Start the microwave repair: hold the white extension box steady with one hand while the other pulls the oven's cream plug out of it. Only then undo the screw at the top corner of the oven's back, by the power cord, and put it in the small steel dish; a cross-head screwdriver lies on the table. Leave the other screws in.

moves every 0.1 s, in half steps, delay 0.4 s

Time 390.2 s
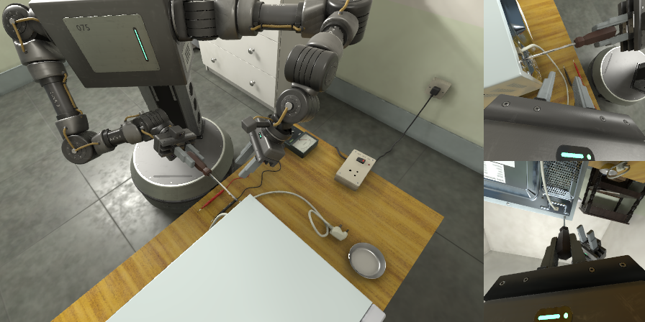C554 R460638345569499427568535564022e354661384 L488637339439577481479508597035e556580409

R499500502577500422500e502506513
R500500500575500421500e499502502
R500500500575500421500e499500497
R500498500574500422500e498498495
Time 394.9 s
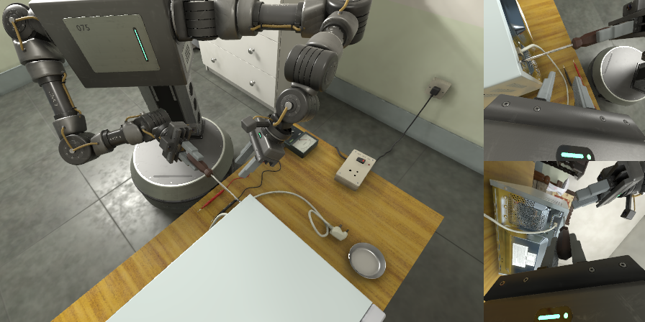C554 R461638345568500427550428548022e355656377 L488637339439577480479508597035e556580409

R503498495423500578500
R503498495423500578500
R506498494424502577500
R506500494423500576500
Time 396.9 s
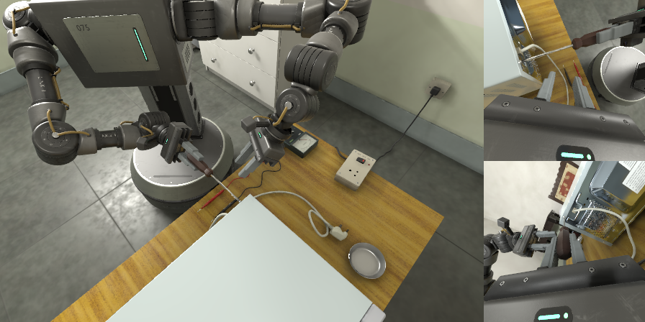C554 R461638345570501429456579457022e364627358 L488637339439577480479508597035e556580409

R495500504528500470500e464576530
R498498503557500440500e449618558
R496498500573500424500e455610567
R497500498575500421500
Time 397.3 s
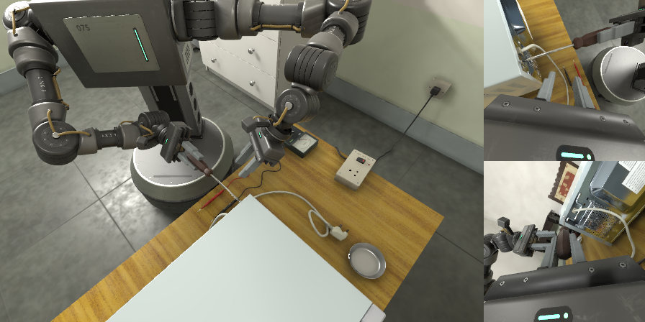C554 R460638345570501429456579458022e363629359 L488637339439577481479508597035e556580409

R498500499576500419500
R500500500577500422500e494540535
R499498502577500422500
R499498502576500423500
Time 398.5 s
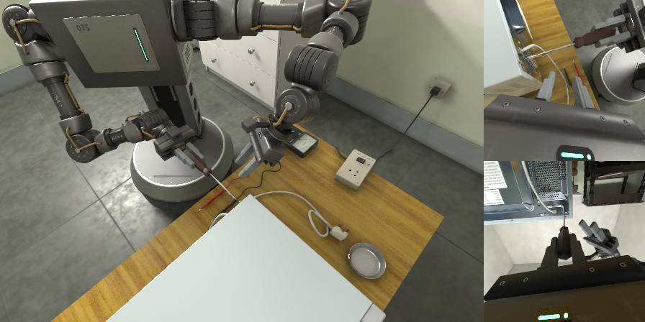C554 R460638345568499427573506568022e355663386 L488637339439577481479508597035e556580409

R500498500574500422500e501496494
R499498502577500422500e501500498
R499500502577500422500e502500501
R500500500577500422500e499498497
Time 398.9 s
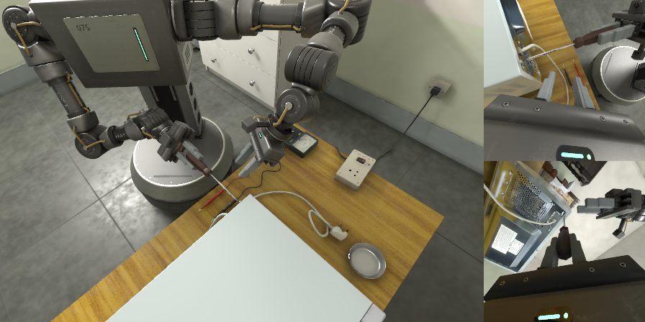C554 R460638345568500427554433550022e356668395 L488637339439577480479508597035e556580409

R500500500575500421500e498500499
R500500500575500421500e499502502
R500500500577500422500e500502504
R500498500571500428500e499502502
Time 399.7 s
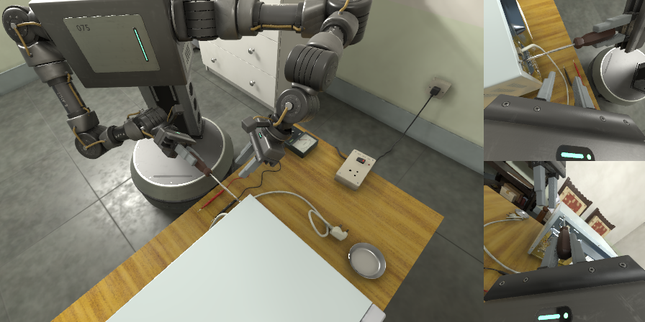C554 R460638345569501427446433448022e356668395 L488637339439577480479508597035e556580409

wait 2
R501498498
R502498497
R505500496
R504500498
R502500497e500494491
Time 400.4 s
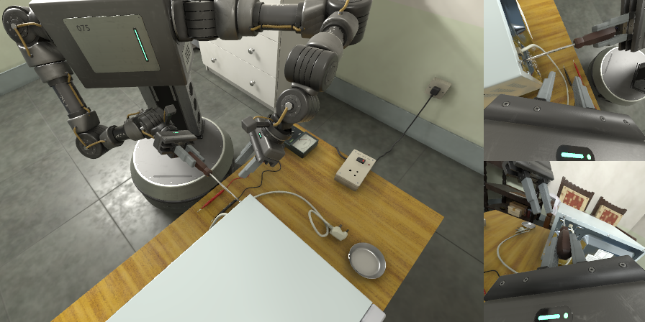C554 R460638345569501427441442444022e356668395 L488637339439577480479508597035e556580409

R502500497492500509500
R502500497477500524500
R503500495457500543500
R503500495440500560500e497474457
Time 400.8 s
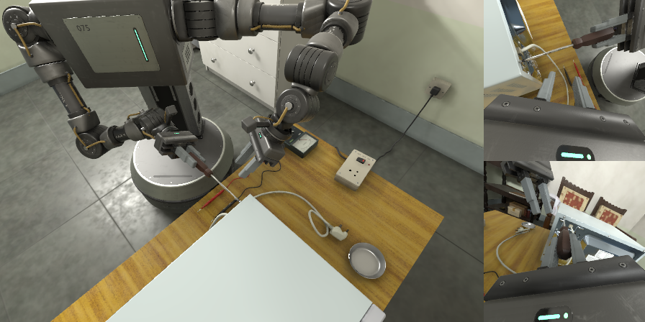C554 R461638345569501427441442444022e357668395 L488637339439577480479508597035e556580409

R503500495429500572500
R503500495425500575500e497464448
R503500495423500578500
R503498495426500578500
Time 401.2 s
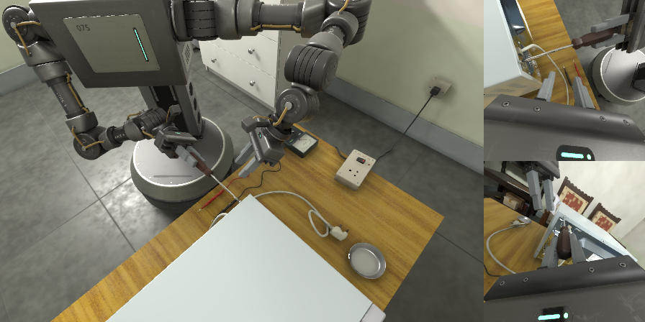C554 R461638345568501427457420458022e356665389 L488637339439577480479508597035e556580409

R503498495426500578500e503460454
R503500495424500577500
R504500493424500577500e504456456
R503500495423500578500
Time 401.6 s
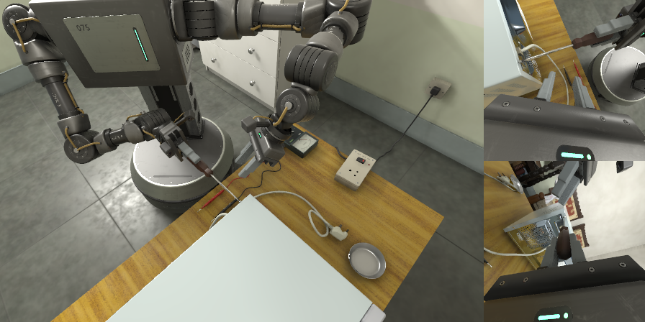C554 R461638345568500427501400500022e356660382 L488637339439577480479508597035e556580409

R503498495423500578500e509454459
R503500495424500577500
R503498495424500577500e514452464
R503498495423500578500
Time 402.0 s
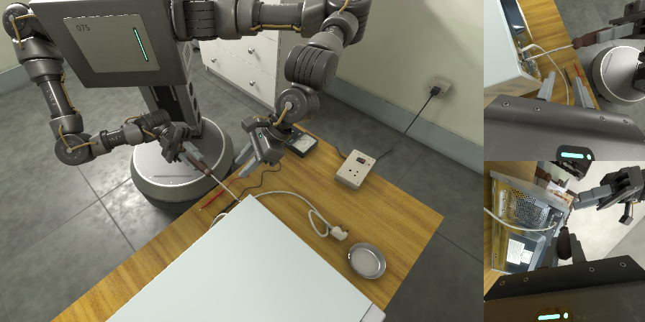C554 R461638345568499427550428547022e356653374 L488637339439577480479508597035e556580409

R504498493424500577500e515450469
R504500493424500577500
R503500495423500578500e519450474
R503500495422500577500
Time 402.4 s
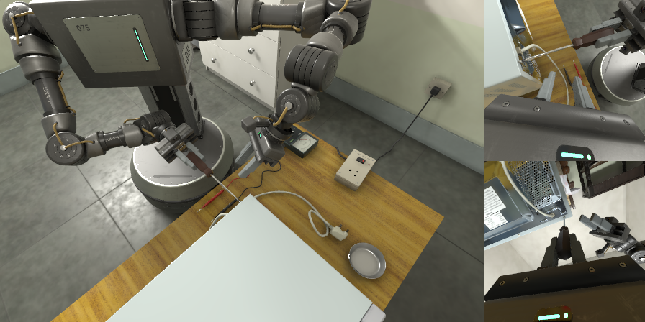C554 R461638345569499427573496569022e358644367 L488637339439577480479508597035e556580409

R506500494424500577500e523450481
R504498493424500577500
R504498493423500578500e525448484
R504500493423500576500
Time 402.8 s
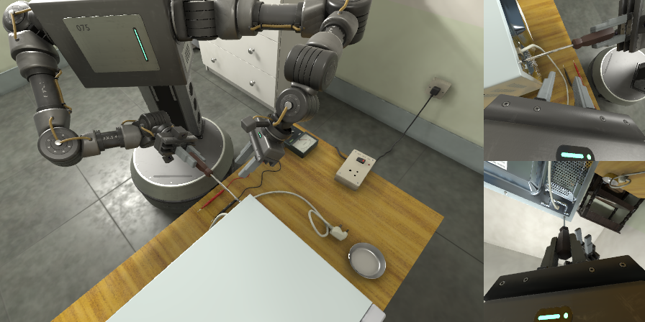C554 R461638345570499428550573547022e362633360 L488637339439577480479508597035e556580409

R504500493424500577500
R504498493423500578500e512476495
R504498493439500562500
R504500493469500531500
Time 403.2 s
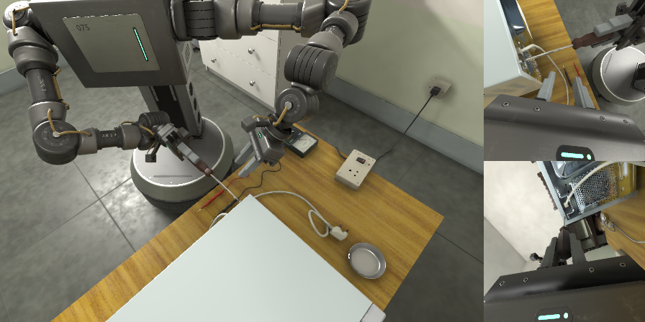C554 R461638345570500428506600506022e365626358 L488637339439577480479508597035e556580409

R506500494488500509500
hold
hold
R498500503499500502500
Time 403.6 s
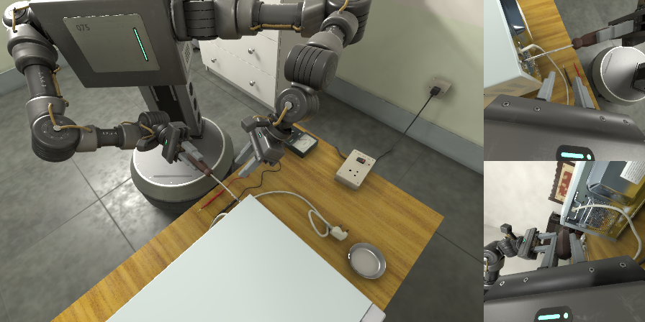C554 R461638345570501429456580458022e368620356 L488637339439577480479508597035e556580409

R494498506502500497500e468554512
R495498504528500470500e446598529
R496498502557500440500e436624551
R496500500573500424500e449612558
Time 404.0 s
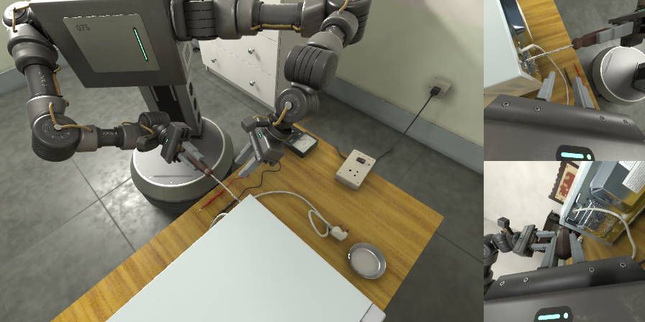C554 R461638345570500428456579457022e368620357 L488637339439577480479508597035e556580409

R497500498575500421500
R498498499575500421500
R499498502575500421500
R499498502577500422500e492536535
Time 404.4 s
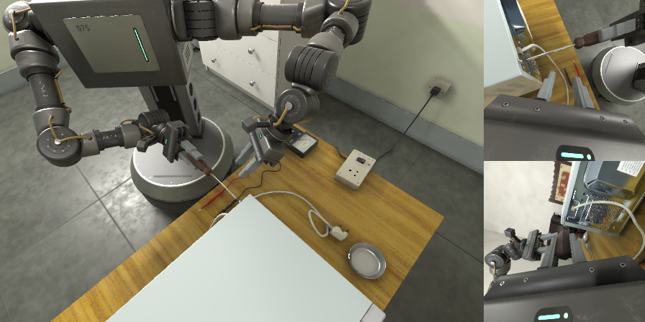C554 R460638346570501428473593475022e359638363 L488637339439577481479508597035e556580409

R499500502576498423500
R500500500576498423500
R498500499574500422500e501536539
R500500500577500422500
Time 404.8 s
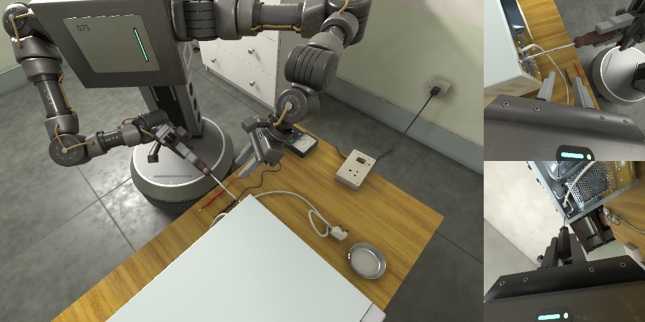C554 R460638345569499428531591528022e355652373 L488637339439577481479508597035e556580409

R499500502577500422500e505532544
R499500502577500422500
R500500500575500421500e506528547
R500500500575500421500
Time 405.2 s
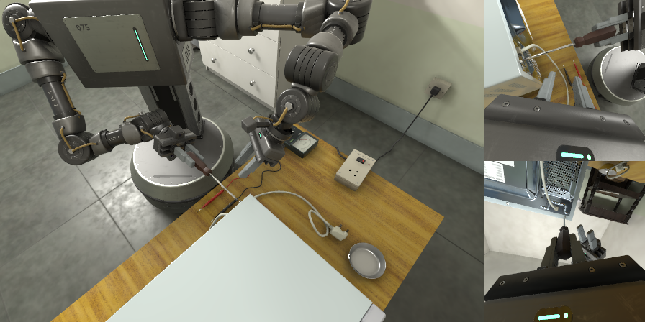C554 R460638345569499428568535564022e354659380 L488637339439577481479508597035e556580409

R498500499576500423500e508518534
R497498501576500423500e503506511
R499498502574500422500e502498497
R500500500575500421500e501498498
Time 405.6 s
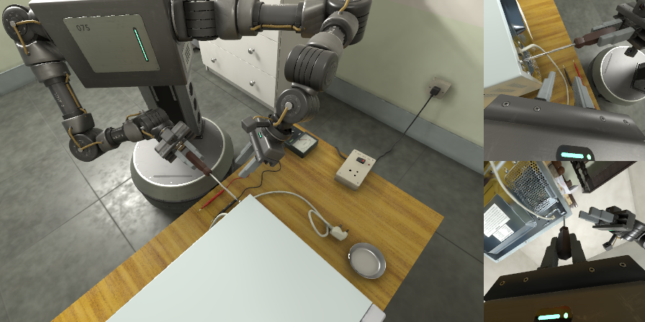C554 R460638345568499427562448559022e356667393 L488637339439577480479508597035e556580409

R500500500574500422500e500500500
R500498500577500422500e500498500
R500498500577500422500e500500500
R500500500577500422500e499500497
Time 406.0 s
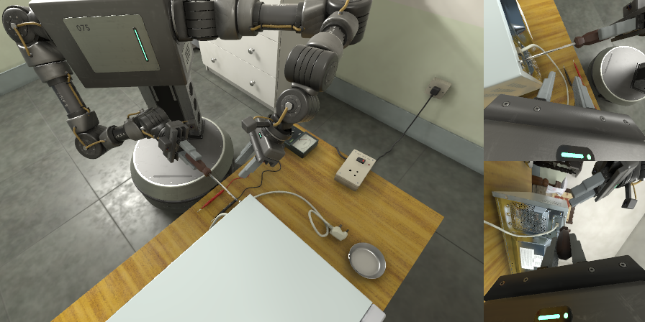C554 R460638345568500427524405522022e356668394 L488637339439577481479508597035e556580409

R499500502571500428500e498504503
R500500500545500454500
R500500500
R500500500502500497500
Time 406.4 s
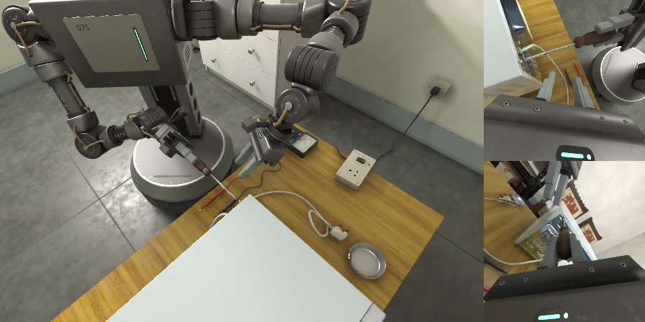C554 R460638345568501427462415463022e356668394 L488637339439577481479508597035e556580409

hold
hold
hold
R501500503
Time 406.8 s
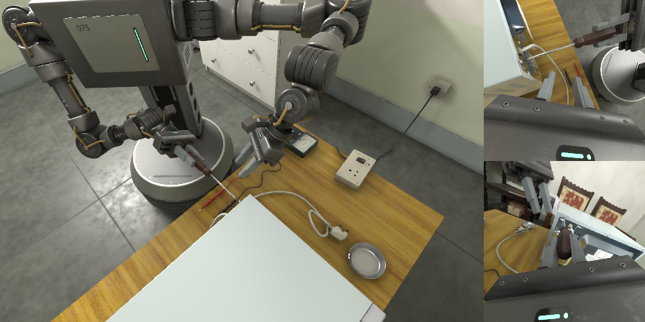C554 R460638345569501427442442444022e356669396 L488637339439577480479508597035e556580409

hold
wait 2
R498500499
hold
hold
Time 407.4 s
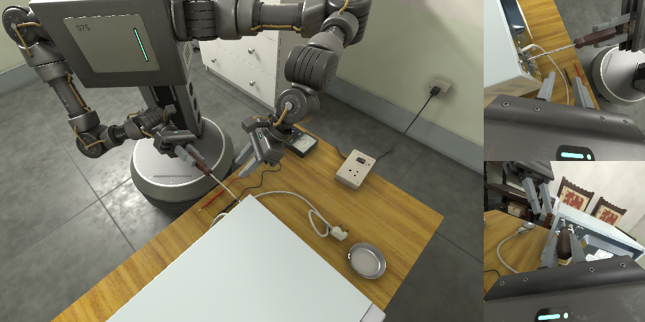C554 R460638346569501427441442444022e356669396 L488637339439577481479508597035e556580409

hold
R501500498
hold
R502498497
R502498497501500498500e500494491
R504498498
R505500496
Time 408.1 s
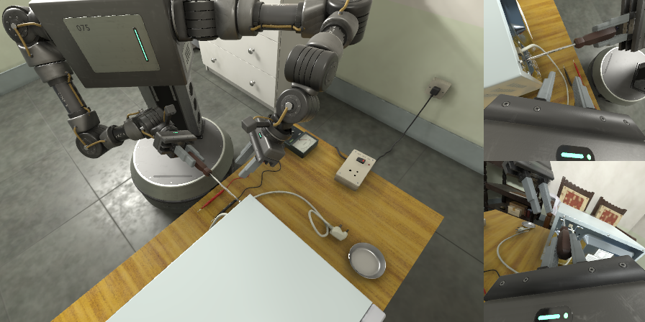C554 R460638345569501427441442444022e356669396 L488637339439577481479508597035e556580409

R505500496491500508500
R502500497477500524500
R503498495459500544500
R503498495440500560500e496474454
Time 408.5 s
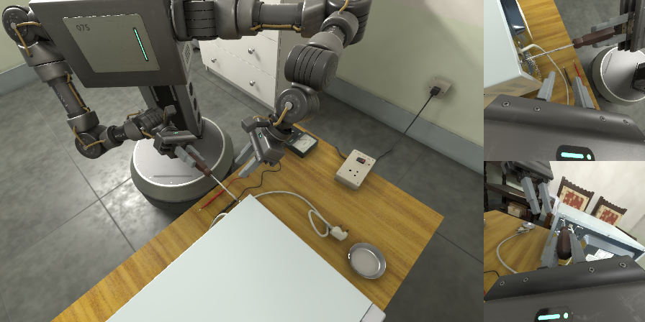C554 R460638345569501427441442444022e356668395 L488637339439577480479508597035e556580409

R503500495429500572500
R503500495424498577500
R503500495423498578500e496464450
R505500496423500578500
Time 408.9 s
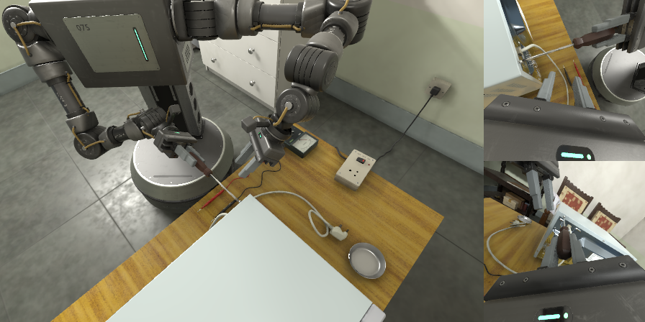C554 R460638345568501427456421458022e356665390 L488637339439577480479508597035e556580409

R505500496424500577500e503460451
R503500495425500579500
R503498495426498578500e502456455
R503498495425500579500
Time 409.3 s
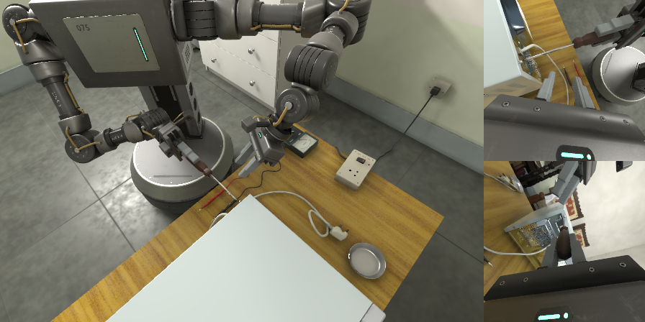C554 R460638345568500427500400500022e355661383 L488637339439577480479508597035e556580409

R505500496426500578500e508456461
R505500496425500575500
R503500495427498576500e507454463
R503498495427498576500
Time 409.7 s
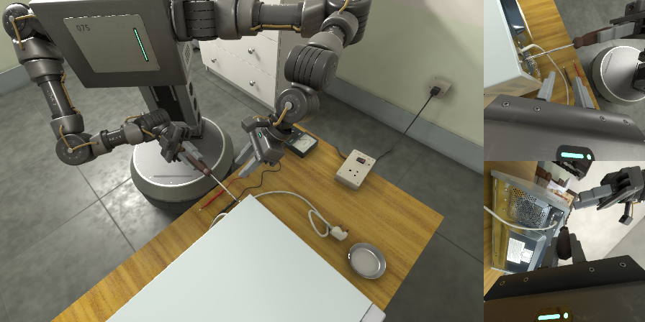C554 R460638345568499427551428548022e356653375 L488637339439577480479508597035e556580409

R505498496427500576500e513452468
R504500498425500575500
R505500496425500575500e516452472
R503500495425498575500
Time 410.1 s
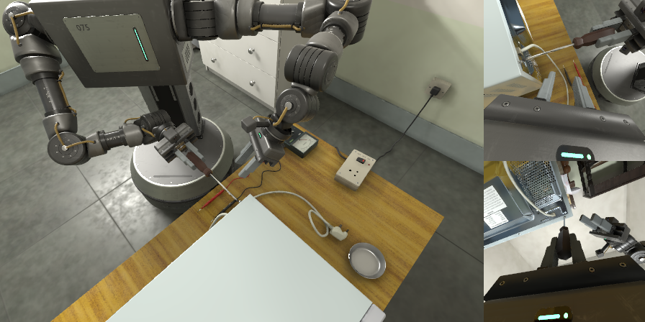C554 R460638345568499427573496568022e357645368 L488637339439577480479508597035e556580409

R505498496426500578500e518450476
R505498496427500576500
R505500496427500576500e522452482
R505500496424498577500
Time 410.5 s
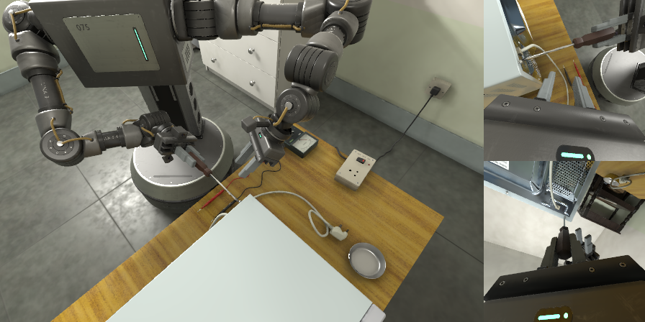C554 R460638345569499428550573546022e361634361 L488637339439577480479508597035e556580409

R505500496424498577500
R506500494424498577500e512470491
R506500494442500561500
R506500494471500532500
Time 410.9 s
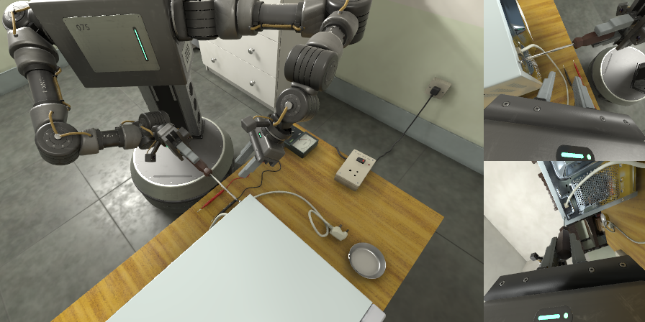C554 R460638345569500428500600499022e365626358 L488637339439577480479508597035e556580409

hold
R504498493499498502500
R500496491503498499500
R501500498500500500500e498504499
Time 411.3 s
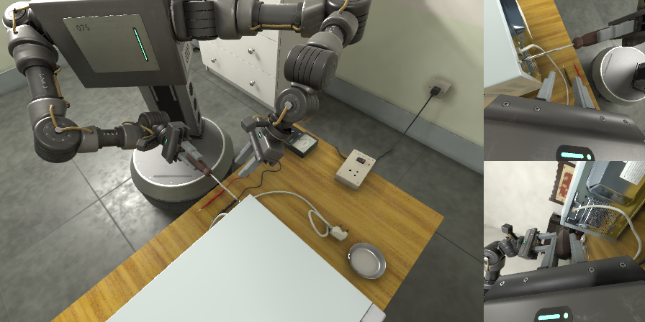C554 R460638345570500428459582460022e367623357 L488637339439577480479508597035e556580409

R498502503496502502500e492528507
R494498503505500496500e473542508
R492494502531498469500e450576520
R496496502558500439500e439616551
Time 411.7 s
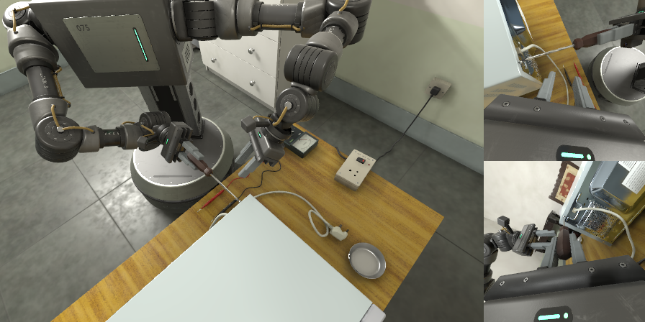C554 R460638345570500429456579457022e367623358 L488637339439577480478508597035e556580410

R497498501573500424500e447622569
R497500498575500421500
R498500499575500421500
R500500500575500421500
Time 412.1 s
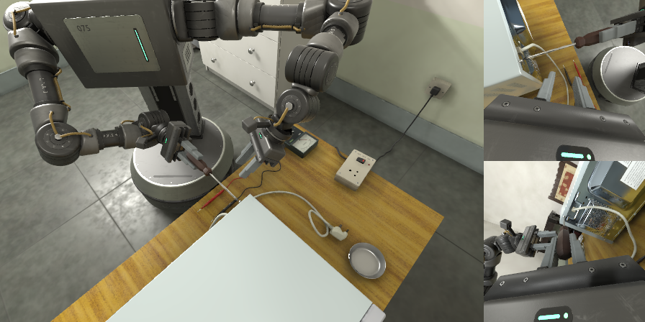C554 R460638346570501428462585464022e362632360 L488637339439577480478508597035e556580410

R499500502577500422500e494536535
R497500501577500422500
R498498499575500421500
R498500499574500422500e498534540
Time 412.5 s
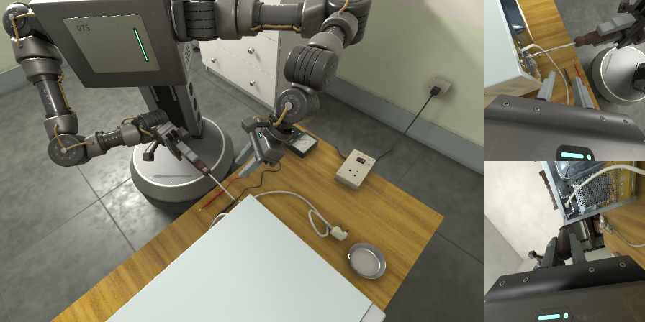C554 R460638346569499428516598515022e355651372 L488637339439577481479508597035e556580409

R500500500577498422500
R499500502577498422500
R499498502574500422500e507528545
R499498502574500422500
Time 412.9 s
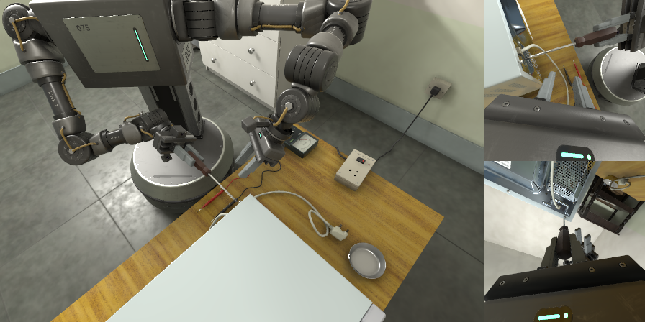C554 R459638346569499427566543561022e354661383 L488637339439577481479508597035e556580409

R500500500576500423500e508520539
R498500499577500422500e506510522
R498498499575500421500e503500502
R500500500574500422500e501500498
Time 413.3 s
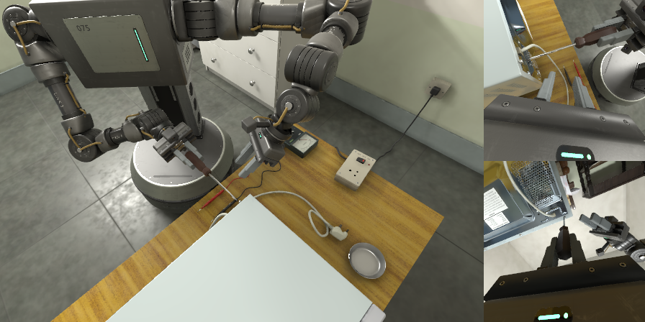C554 R459638346568499427570476567022e355666390 L488637339439577481479508597035e556580409

R500500500576500423500e503500499
R500500500576500423500e500498496
R500500500577500422500e499498497
R500500500577500422500e497500501
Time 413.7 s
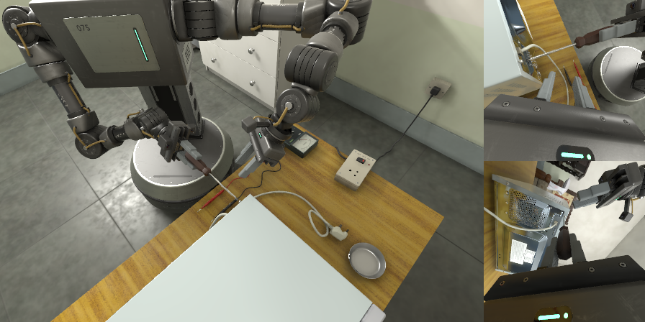C554 R459638346568500427537414535022e356668395 L488637339439577480479508597035e556580409

R499500502577500422500e498502503
R499500502569500427500e499502502
R500500500546500452500
R500500500517500482500
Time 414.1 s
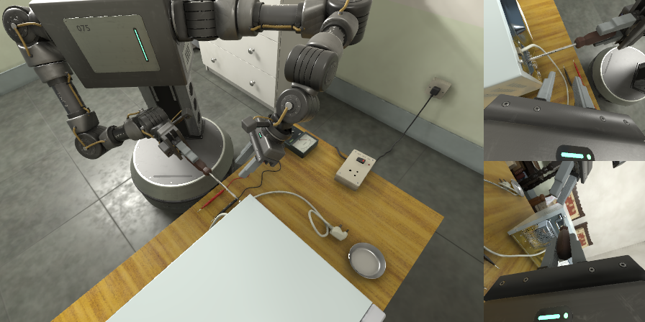C554 R459638346568501427482403482022e356668394 L488637339439577480479508597035e556580409

hold
hold
R500498500
hold
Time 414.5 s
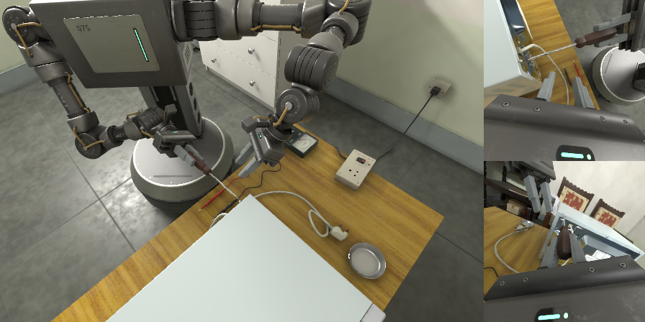C554 R459638346569501427442440444022e356669395 L488637339439577481479508597035e556580409

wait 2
R500500500502502501500e502494492
R501500503e506492490
R501498503502502501500e505494491
Re504498498
R500498500
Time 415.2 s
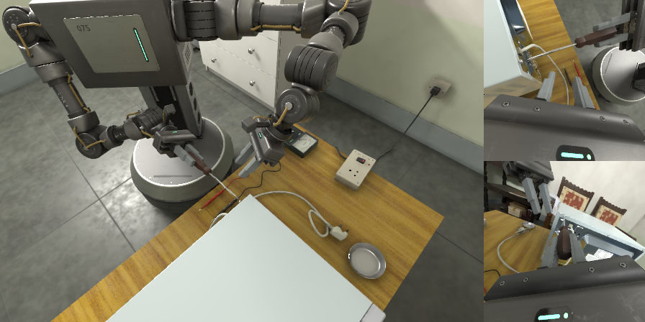C554 R460638346569501427441442444022e356669395 L488637339439577480479508597035e556580409

hold
hold
R501500498
hold
